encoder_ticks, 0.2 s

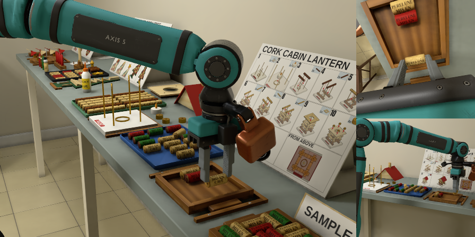R joints 43 2 101 0 77 51, 515 -415 63, 0 1 -100, 100 -6 0, 43. Camera 49 -1037 431, 49 81 -31, 86 -52 0
2532,2074,3198,2052,2920,2626,43

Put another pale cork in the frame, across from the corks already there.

2533,2075,3198,2051,2917,2626,39
